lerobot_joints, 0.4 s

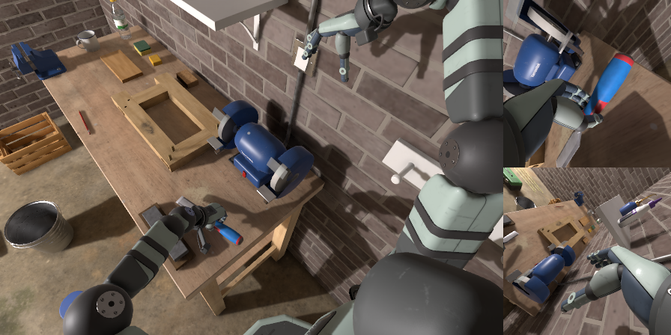R joints 170 5 -45 58 -77 -60 38, 445 -345 538, 0 0 -100, 100 0 0, 81, tips 13 -10 103, 18 89 104, 3 90 105, -11 90 102. L joints 107 6 49 82 13 -18 -83, 511 -74 46, 5 1 -100, -10 99 0, 24, tips 14 -20 104, 17 -57 105, 3 -55 105, -10 -53 102. Torso joints 771. Camera 181 88 856, 43 -39 -81, -65 -76 2
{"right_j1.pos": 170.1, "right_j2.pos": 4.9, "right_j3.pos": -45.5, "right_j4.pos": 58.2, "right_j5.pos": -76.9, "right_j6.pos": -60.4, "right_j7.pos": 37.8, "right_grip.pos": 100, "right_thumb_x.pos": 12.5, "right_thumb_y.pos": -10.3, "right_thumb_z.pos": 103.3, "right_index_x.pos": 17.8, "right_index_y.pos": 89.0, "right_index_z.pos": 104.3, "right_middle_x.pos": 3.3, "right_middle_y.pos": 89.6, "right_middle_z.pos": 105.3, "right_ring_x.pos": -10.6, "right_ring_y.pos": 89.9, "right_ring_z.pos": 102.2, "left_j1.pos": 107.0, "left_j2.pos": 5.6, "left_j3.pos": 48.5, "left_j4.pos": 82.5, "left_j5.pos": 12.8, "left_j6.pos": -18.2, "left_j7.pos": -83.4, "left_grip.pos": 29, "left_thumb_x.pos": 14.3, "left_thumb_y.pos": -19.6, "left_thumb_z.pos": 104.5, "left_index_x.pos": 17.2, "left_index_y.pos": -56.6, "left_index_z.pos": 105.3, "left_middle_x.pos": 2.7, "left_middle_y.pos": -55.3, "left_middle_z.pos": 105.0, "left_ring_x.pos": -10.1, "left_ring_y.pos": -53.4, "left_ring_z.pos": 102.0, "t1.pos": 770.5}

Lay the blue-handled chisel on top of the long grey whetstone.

{"right_j1.pos": 170.1, "right_j2.pos": 4.9, "right_j3.pos": -45.5, "right_j4.pos": 58.2, "right_j5.pos": -76.9, "right_j6.pos": -60.4, "right_j7.pos": 37.8, "right_grip.pos": 100, "right_thumb_x.pos": 12.5, "right_thumb_y.pos": -10.3, "right_thumb_z.pos": 103.3, "right_index_x.pos": 17.8, "right_index_y.pos": 89.0, "right_index_z.pos": 104.3, "right_middle_x.pos": 3.3, "right_middle_y.pos": 89.6, "right_middle_z.pos": 105.3, "right_ring_x.pos": -10.6, "right_ring_y.pos": 89.9, "right_ring_z.pos": 102.2, "left_j1.pos": 113.4, "left_j2.pos": 13.9, "left_j3.pos": 44.2, "left_j4.pos": 81.8, "left_j5.pos": 10.5, "left_j6.pos": -30.5, "left_j7.pos": -90.4, "left_grip.pos": 11, "left_thumb_x.pos": 14.4, "left_thumb_y.pos": -51.7, "left_thumb_z.pos": 91.5, "left_index_x.pos": 16.8, "left_index_y.pos": -37.1, "left_index_z.pos": 98.4, "left_middle_x.pos": 3.4, "left_middle_y.pos": -45.4, "left_middle_z.pos": 101.0, "left_ring_x.pos": -10.5, "left_ring_y.pos": -48.0, "left_ring_z.pos": 100.7, "t1.pos": 770.6}
